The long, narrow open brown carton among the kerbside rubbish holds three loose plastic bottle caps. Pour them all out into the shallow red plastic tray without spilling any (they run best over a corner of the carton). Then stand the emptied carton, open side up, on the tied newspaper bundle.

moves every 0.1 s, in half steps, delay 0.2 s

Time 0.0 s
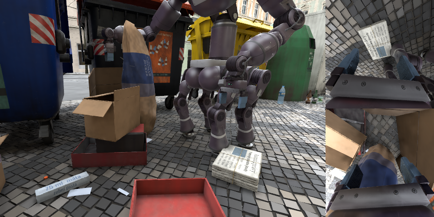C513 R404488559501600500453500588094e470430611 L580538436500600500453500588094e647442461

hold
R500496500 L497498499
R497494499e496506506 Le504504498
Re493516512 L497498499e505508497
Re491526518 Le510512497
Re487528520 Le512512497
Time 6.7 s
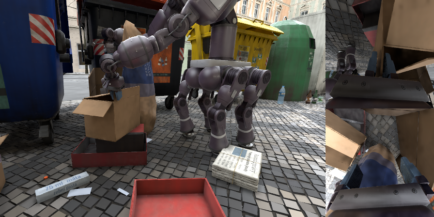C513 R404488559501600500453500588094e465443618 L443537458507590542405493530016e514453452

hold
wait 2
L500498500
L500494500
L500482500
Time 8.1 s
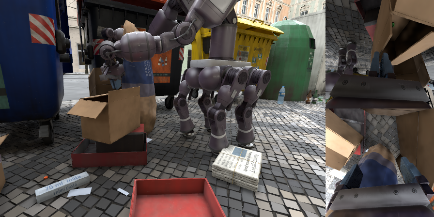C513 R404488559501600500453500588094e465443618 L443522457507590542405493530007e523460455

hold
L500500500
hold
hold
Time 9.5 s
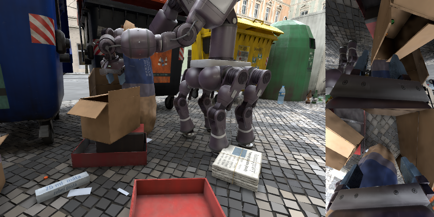C513 R404488559501600500453500588094e465443618 L443517458507590542405493530052e524461455

L483520457487508504500
L478534442481512507500
L476546447481512507481
L487564478487506506500
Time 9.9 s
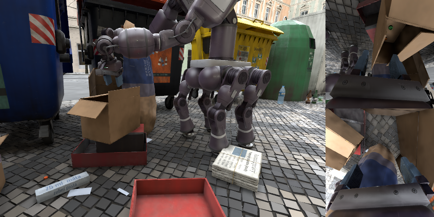C513 R404488559501600500453500588094e465443618 L441520452507593536406493535052e522459453

L495570504495502503464
L501564515
L502542513
L504520507
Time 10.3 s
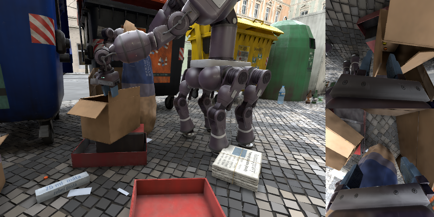C513 R404488559501600500453500588094e465443618 L438533448505596529408493539030e514452449

hold
hold
L500500500500500500484
hold
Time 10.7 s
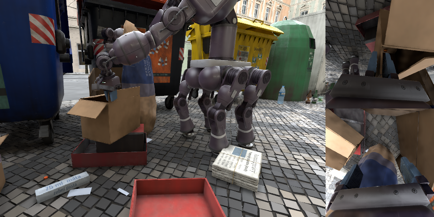C513 R404488559501600500453500588094e465443618 L439537449505596529408493539016e509448449

hold
hold
hold
hold
hold
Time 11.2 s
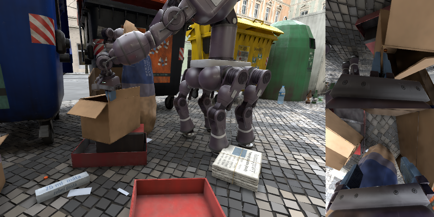C513 R404488559501600500453500588094e465443618 L439537449505596529408493539003e509448449

L500496500
L500490500
L500480500
L500466500
L498452501
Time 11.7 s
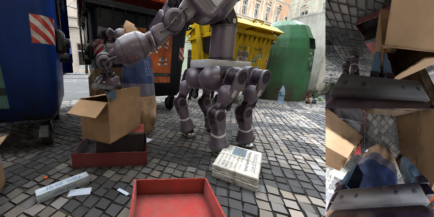C513 R404488559501600500453500588094e465443618 L439537449505596528408494539003e510449450

L499444503
L501440502
L502444499
L500452500
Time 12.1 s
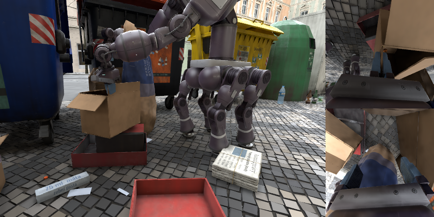C513 R404488559501600500453500588094e465443618 L438527449505596528408494539003e517455451

L498468501
L498484501
hold
hold
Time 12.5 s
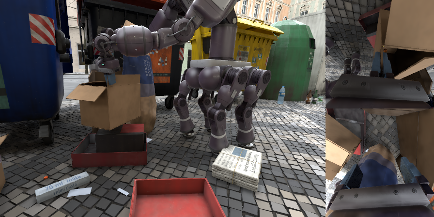C513 R404488559501600500453500588094e465443618 L439518449505596528408494539003e520458451

L507494479500502504500
L517488454498504510500
L527484429495504513500
R500500500 L533480417493506517500
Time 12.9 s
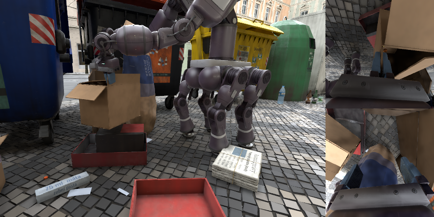C513 R404488559501600500453500588094e465443618 L439517448505596527409493540003e521459451

L538480405488508521500
L545480397487508524500
L550482397484508526500
L553484398481506529500
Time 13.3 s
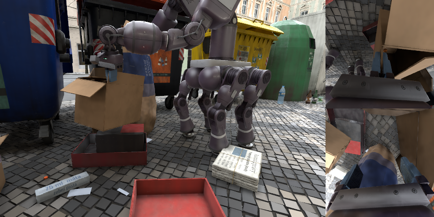C513 R404488559501600500453500588094e465443618 L445513430494598521412485545003e532464443

L555490404479506530500
L559494406479508530500
L561500415477508531500
L561506421477508531500
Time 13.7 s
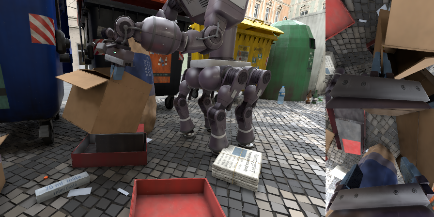C513 R404488559501600500453500588094e465443618 L456510409474596508419474552003e550469435

L562512423477506531500
L563516424479506530500
L567522427479508530500
L569528428477508531500
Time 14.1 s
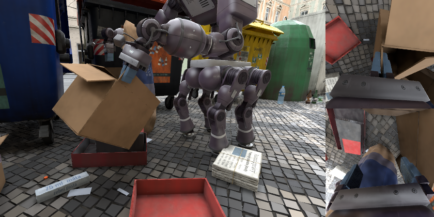C513 R404488559501600500453500588094e465443618 L469511391453588494429466562003e569472431

L572536429477508531500
L571538432481508529500
L564536440483508524500
L557534448486506520500
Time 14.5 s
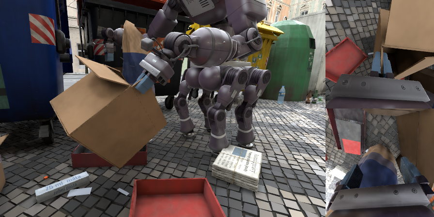C513 R404488559501600500453500588094e465443618 L485518374431571483443462573003e590471427

L549532456489506519500e530482474
L550532457490504516500e514494493
L548530461490504516500e498506510
L547530464490504516500
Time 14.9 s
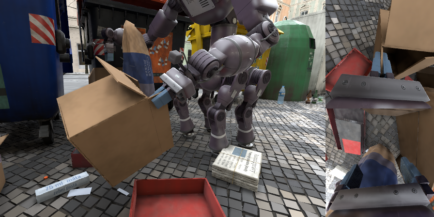C513 R404488559501600500453500588094e465443618 L495525364422559480451462578003e597468423

L553532463489502519500e463522534
L561536461488502521500e447522533
L567540469486500527500e445512516
L570538483485498529500
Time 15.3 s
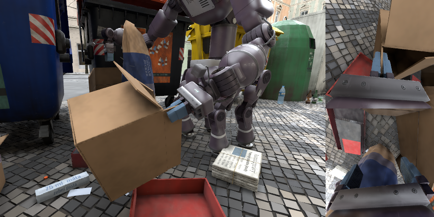C513 R404488559501600500453500588094e465443618 L506532356415548478458463583003e593470426

L568528498485494528500
L554516509488492521500
L534506515492494515500
hold
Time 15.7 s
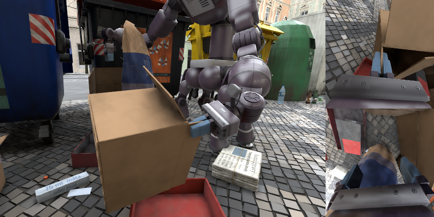C513 R404488559501600500453500588094e465443618 L520539352408528473464464586003e585471428

L504498503500498504500
hold
L501498502500500504500
hold
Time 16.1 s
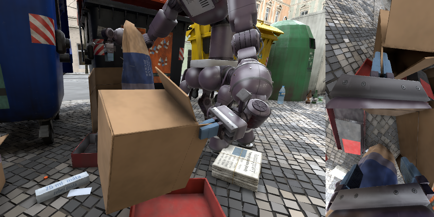C513 R404488559501600500453500588094e465443618 L525540353407522469463465586003e585472430

hold
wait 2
L498498501
L498496501
L498496501502500504500
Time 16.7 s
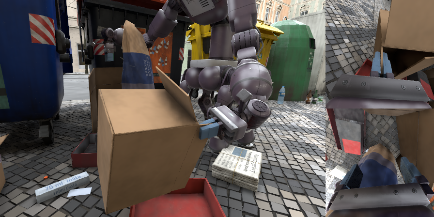C513 R404488559501600500453500588094e465443618 L525540353407521469463465586003e585472430

hold
hold
L522502523494494514500
L545506542486488527500
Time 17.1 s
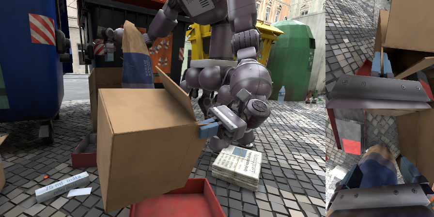C513 R404488559501600500453500588094e465443618 L525540353407521469463465586003e585472430

L559512556484484530500
L552506548485484528500
L544504543488486521500
L533502531490490516500
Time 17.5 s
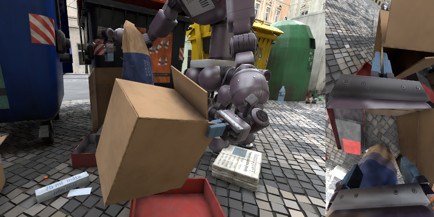C513 R404488559501600500453500588094e465443618 L533542362408503460461467586003e585474435

L526500525491494513500
L525498523491494513500
L526494525491492513500
L526494525491492513500
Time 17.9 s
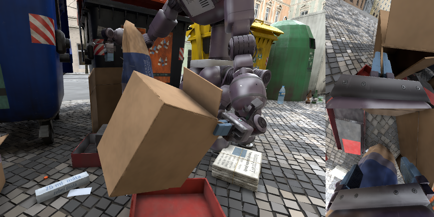C513 R404488559501600500453500588094e465443618 L540542368412490454459469586003e585475438

L528492524491494513500
L528490524491494513500
L527488527489492514500
L526486525489492514500
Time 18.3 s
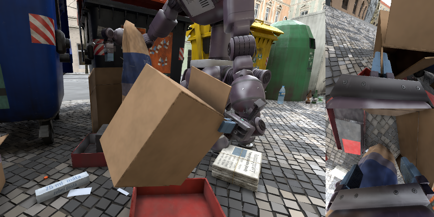C513 R404488559501600500453500588094e465443618 L546541373416480450457471585003e585475439

L526486525491492513500
L525486523491494513500
L514490515
hold
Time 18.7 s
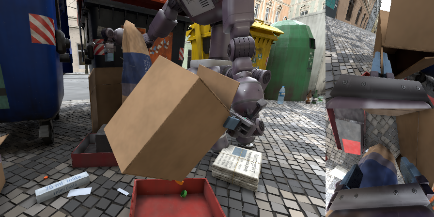C513 R404488559501600500453500588094e465443618 L552539379421469447454473585003e586476442

L501496502499498503500
hold
hold
hold
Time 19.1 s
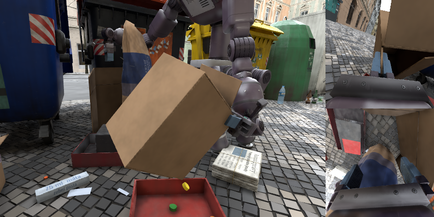C513 R404488559501600500453500588094e465443618 L553538380422467447453474585003e587476443

hold
hold
hold
hold
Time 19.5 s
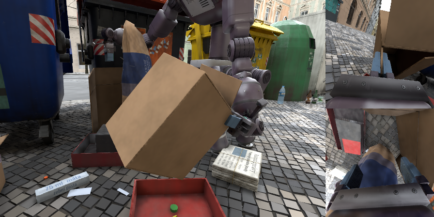C513 R404488559501600500453500588094e465443618 L553538380422467447453474585003e587476443

hold
hold
hold
hold
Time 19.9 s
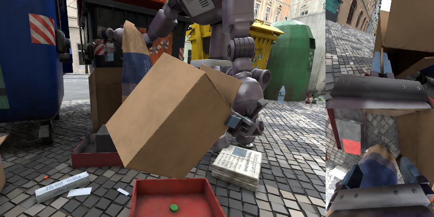C513 R404488559501600500453500588094e465443618 L553538380422467447453474585003e587476443

hold
hold
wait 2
Le513500503
hold
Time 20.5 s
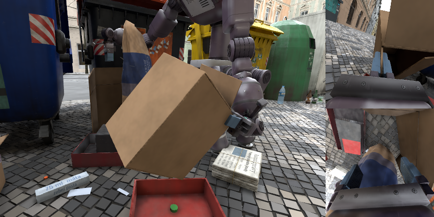C513 R404488559501600500453500588094e465443618 L553538380422467447453474585003e587476443

Le514498497
L498498501499502503500
L496496495502502499500
L484490481506502495500
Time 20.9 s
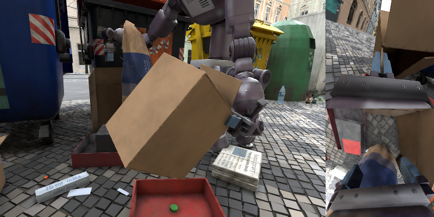C513 R404488559501600500453500588094e465443618 L553538380422466447453474584003e589477444

L478482469513504489500e533500544
L473478453518508487500e535496530
L480480445521512483500e529496506
L489486436520518481500e523488471
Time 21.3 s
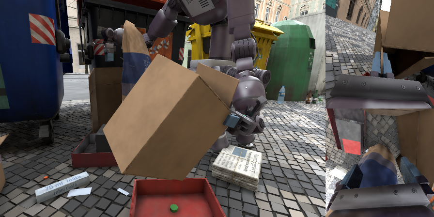C513 R404488559501600500453500588094e465443618 L550537376420474446453473584003e593477449

L507490437518524482500
L522492440516528483500
L534496452514530484500
L545496460512530483500
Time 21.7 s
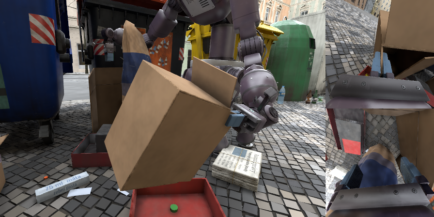C513 R404488559501600500453500588094e465443618 L548534362409497458461467586003e602473440

L556492473511528481500
L560486486512524479500
L560478500510520475500
L557472512511516472500
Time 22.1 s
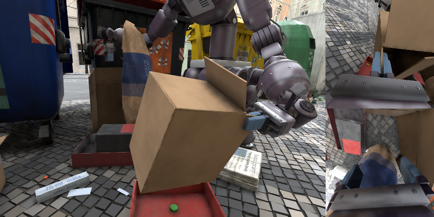C513 R404488559501600500453500588094e465443618 L558533355403514479475464590003e610466427

L552466524510512471500
L542462531511508468500
L534462532510506466500e602434512
L528462533510504466500e593426499
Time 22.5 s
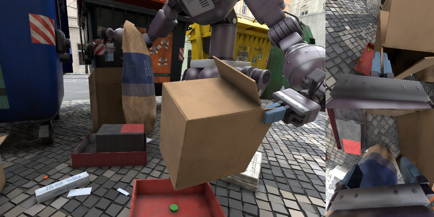C513 R404488559501600500453500588094e465443618 L569529357407535491477463590003e625460429

L524466535511504468500e577424489
L519470535511504468500e563420474
L519476533513504467500e549416460
L518484531512506465500e533418450
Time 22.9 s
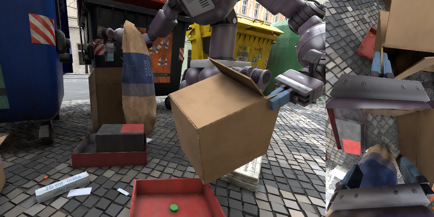C513 R404488559501600500453500588094e465443618 L575521364420559496470465589003e645445430

L517492530513508467500e516426443
L519500529513508467500e502432437
L521512530515510466500e490444438
L521520530513512467500e480454441
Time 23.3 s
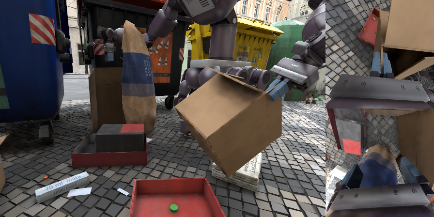C513 R404488559501600500453500588094e465443618 L579518370438578504464468588003e653427420

L525530532513512467500e472470447
L528540540510512466500e469484455
L529548546509512464500e466500463
L529556555509510464500e467514474
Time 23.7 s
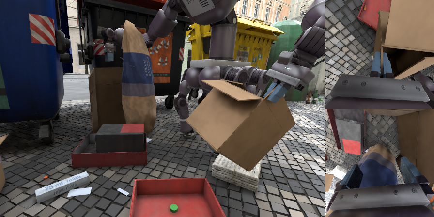C513 R404488559501600500453500588094e465443618 L585524378464592516463471588003e647416405

L529560564507506463500e469530486
L530566574505504464500e473544500
L525566583503500465500e478558513
L519566589500496464500e479568526
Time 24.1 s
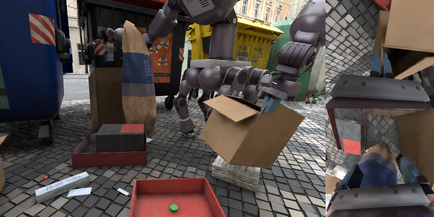C513 R404488559501600500453500588094e465443618 L591534388488597520463477590003e642419401

L512562583500492469500
L508558570501492475500
L505552551500492482500
L502546530
